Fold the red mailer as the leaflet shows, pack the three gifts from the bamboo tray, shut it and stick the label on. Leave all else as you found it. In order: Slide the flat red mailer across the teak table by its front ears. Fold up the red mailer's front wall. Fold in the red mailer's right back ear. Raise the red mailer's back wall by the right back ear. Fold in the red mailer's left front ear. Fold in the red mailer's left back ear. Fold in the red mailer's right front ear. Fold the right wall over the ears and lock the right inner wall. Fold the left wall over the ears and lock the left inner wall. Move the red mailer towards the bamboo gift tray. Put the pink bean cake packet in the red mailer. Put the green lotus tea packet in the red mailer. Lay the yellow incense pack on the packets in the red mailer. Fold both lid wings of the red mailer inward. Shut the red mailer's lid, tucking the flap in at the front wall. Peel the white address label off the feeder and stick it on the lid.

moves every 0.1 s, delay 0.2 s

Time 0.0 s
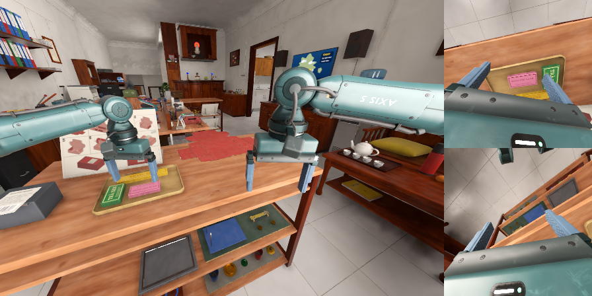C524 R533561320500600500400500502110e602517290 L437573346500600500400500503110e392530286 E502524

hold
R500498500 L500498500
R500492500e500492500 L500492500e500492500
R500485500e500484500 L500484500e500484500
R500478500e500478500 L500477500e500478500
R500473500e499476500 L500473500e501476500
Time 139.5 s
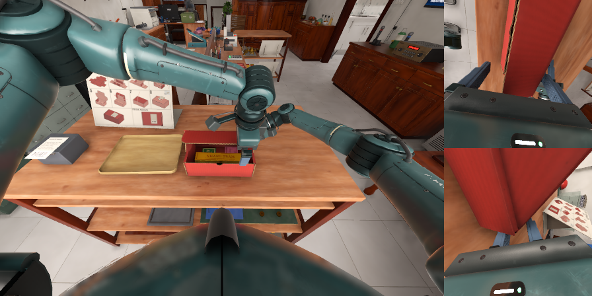C546 R518611371415553496447415498031e589565305 L519585331500597525501475597110e446514307 E500546

L500512500487501500500
L500510505493500500500
L500508508496500501500
L500506509
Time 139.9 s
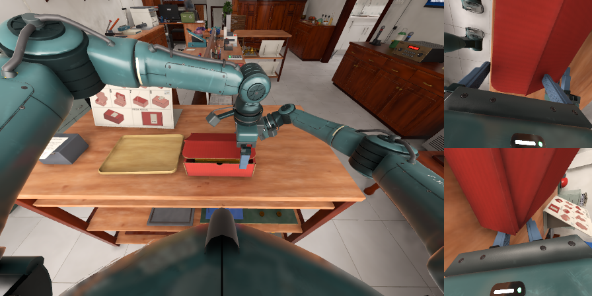C546 R518611371415553496447415498031e590565304 L519590331500600506502494600110e447520309 E500546

hold
L499504505
hold
hold
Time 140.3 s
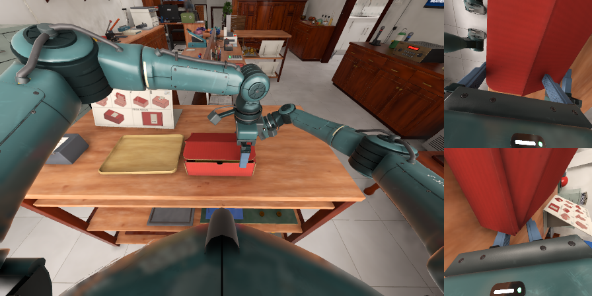C546 R518611372415553497447415498031e590565305 L520590332500600505502495600110e448521310 E500546

hold
L499509506507500500500
L499515509514500500500
L499518512517499500500
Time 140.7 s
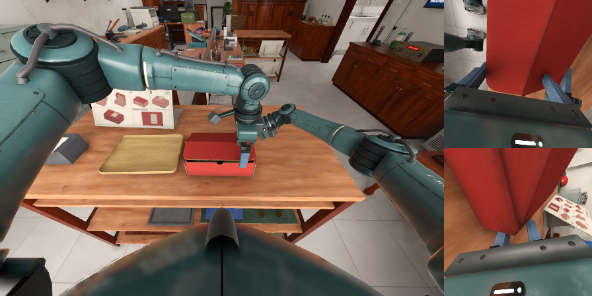C546 R519611372415553498447415498031e590565305 L520592332500599513502487599110e447521310 E500546

R499501497 L499518516516499500500e504494498
L499513521513500500500
L499507526508500500500
L499501529
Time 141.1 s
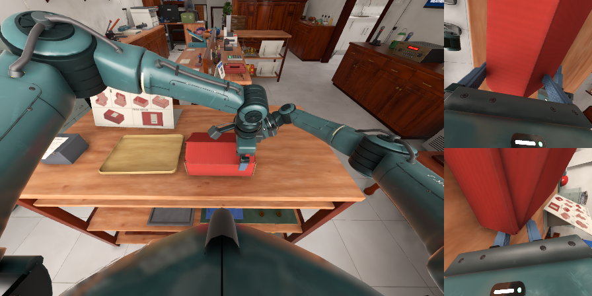C546 R518611372415553497447415498031e589565305 L520596338500594534502466594110e449518309 E500546

L499495529
L499494528
L500495523500500500500
L500493502500500500500
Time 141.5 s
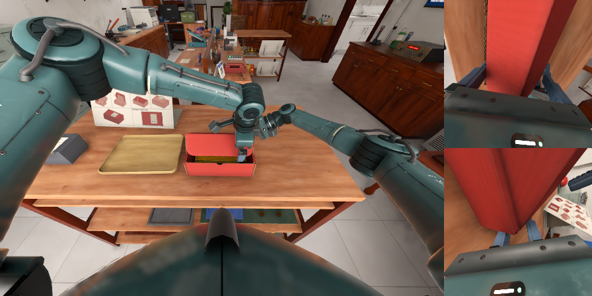C546 R518611372415553497447415498031e590565304 L520595348501594534502466594110e449520309 E500546

L500488479e495486496
L500481468e493480494
L499478468e494478493
L499481471
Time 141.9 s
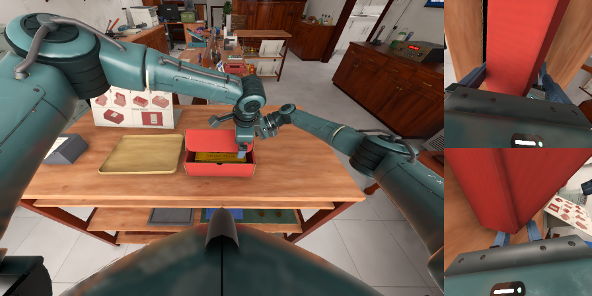C546 R518611371415553497447415498031e590565304 L520590343501594534502466594110e448517308 E500546

L500486474
L500493484
hold
hold
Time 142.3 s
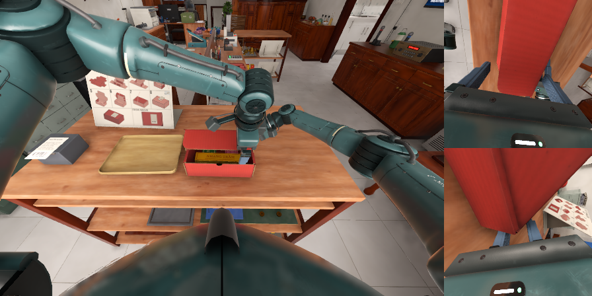C546 R518611371415553496447415498031e590565304 L519585333500594535502465594110e447511306 E500546

hold
L500483499495500500500
L499467499490501500500
L498466505487501500500
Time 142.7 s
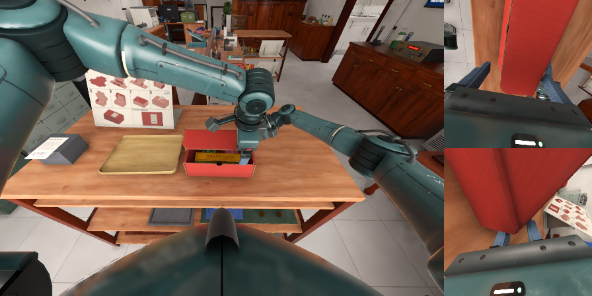C546 R518611371415553496447415498031e590565304 L519583332500595532501468595110e446511306 E500546

L499479512486501501500
L500494519487500501500
L501506522490500500500
L500516516494500500500e509514505
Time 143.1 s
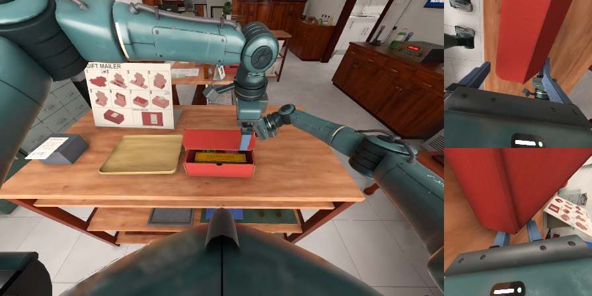C546 R518611371415553496447415498031e590565304 L519573338500599512502488599110e446513307 E500546

L500522509e505510503
L500526506501500500500
L500528508502500500500
L500527514503500500500
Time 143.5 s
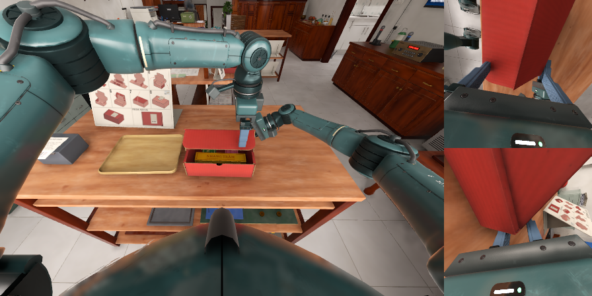C546 R518611371415553496447415498031e590565304 L519582342500600509503491600110e449518308 E500546

L500522517503500500500
L500513513
L500505506502500500500
hold
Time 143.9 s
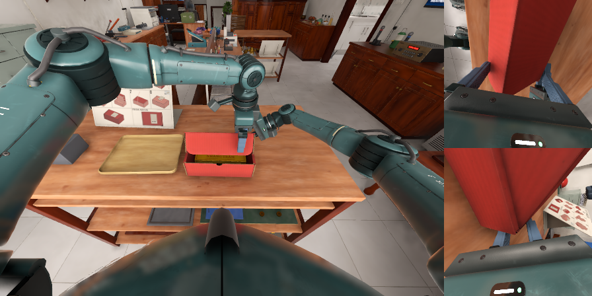C546 R518611371415553496447415498031e590565304 L519589347500599511503489599110e451523310 E500546

hold
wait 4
L500501500499500500460
L500501499497500500460
R500500500 L500501498496500500460
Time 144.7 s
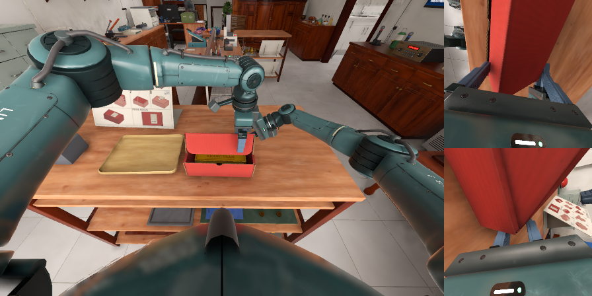C546 R518611371415553496447415498031e590565304 L519590347500599512503488599110e451523310 E500546

L500501498497500500460
L501501498497500500466
L501500498497500500500
L500500499498500500500
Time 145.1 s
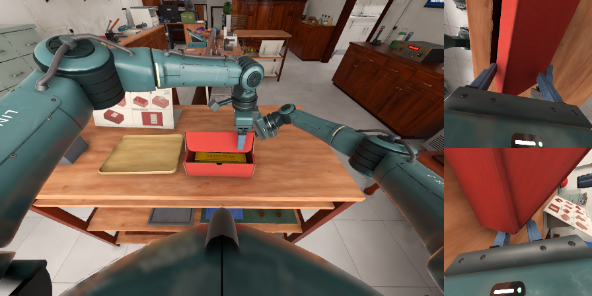C546 R518611371415553497447415498031e590565304 L519590346500600505503494600071e451525310 E500546

L500502498
L500505497505500500500
L500510495510500500500e494493499
L500512495512500500500e493491498
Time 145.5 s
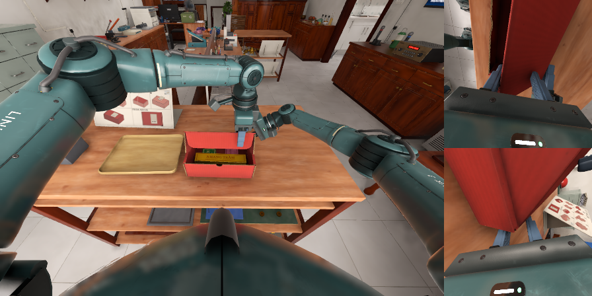C546 R518611371415553496447415498031e590565304 L519590346500600505503495600056e451525310 E500546

L500512496512500500500e495492498
L500512497512500499500e497492498
L500513497513500499500e499493498
L500513497513500500500
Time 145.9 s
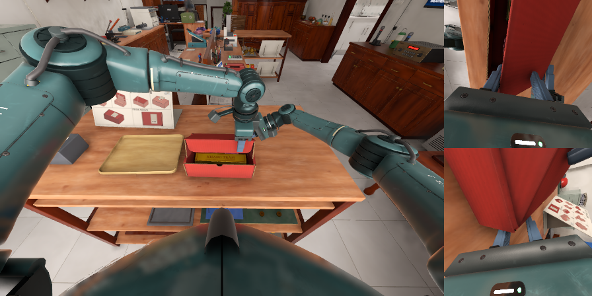C546 R518611371415553496447415498031e590565304 L519595343501597525502475597056e449521309 E500546

L500512498512500500500
L500508499
L500504500502500500500
hold
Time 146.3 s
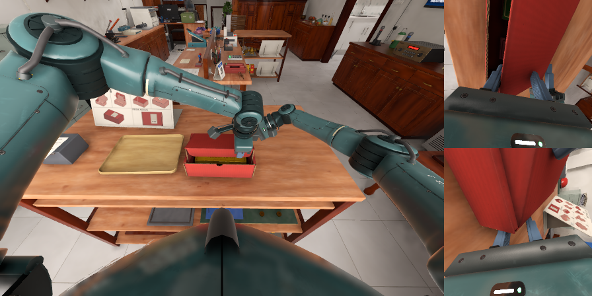C546 R518611371415553496447415498031e590565304 L519599342501591541502459591056e450519309 E500546

hold
L500501499495500500539
L500501497490500500500
L500500495488500501500
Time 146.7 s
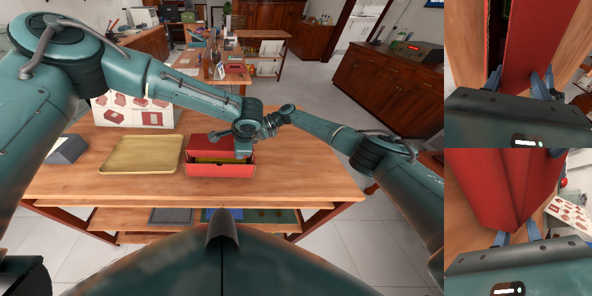C546 R518611371415553496447415498031e590565304 L519599342501592540502460592057e450519309 E500546

L500499495488500501500
L500499494486500500500
R501499501 L499499491483500500500
R508495506501500497500 L499500491484500500500
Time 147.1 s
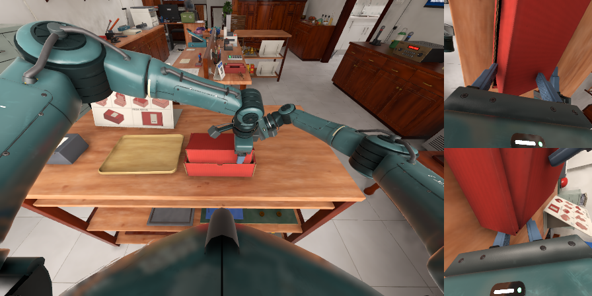C546 R518611371415553496447415498031e590565304 L519599340500597523502477597095e449522310 E500546

R517488510501501493500 L500503491486500501500
R529480505501502489500 L500506494489500501500
R539475497502503486500 L500509496493500500500e503506501
R544472492503503485500 L500510498496500500500
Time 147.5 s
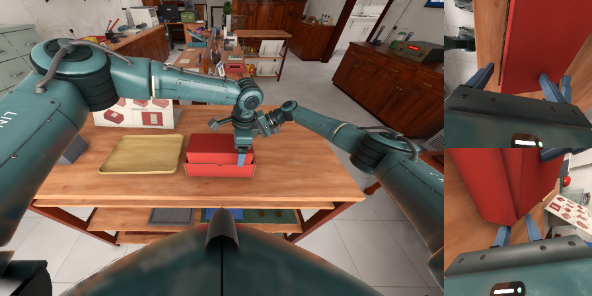C546 R525607374420560498440420498031e593560305 L519599337500600503502497600095e449527311 E500546

R543471490502503485500 L500511499
R540473488502503484500e529467484 L500510499
R536475485503503483500 L500508499
R527479480503503483500
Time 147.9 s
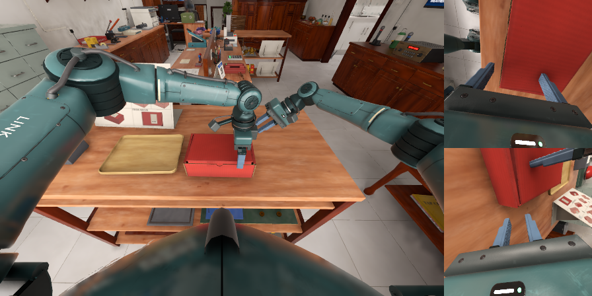C546 R543595370436577505423436498031e607547298 L519603337500600500502500600095e450529311 E500546

R519483475503503483500 L500504500
R511486471503502482500
R507487469503502482500
R505489468503502482500
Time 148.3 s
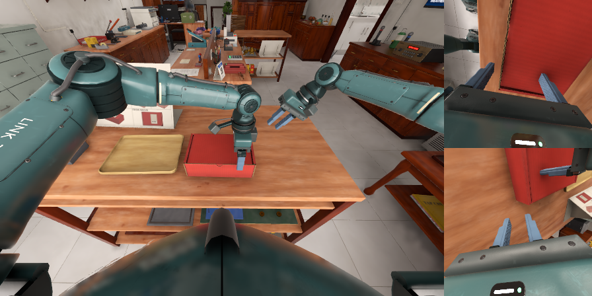C546 R551588362454588511411454498031e616536291 L519604337500600500502500600095e450529311 E500546

R505489468503502483500e507479488
R505488467503501482500
R505488470503501483500
R503493481502501489500
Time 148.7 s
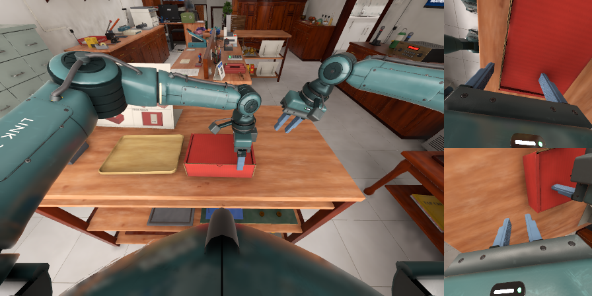C546 R554583349479596518402478499031e620528285 L519604337500600500502500600095e450529311 E500546

hold
hold
hold
hold
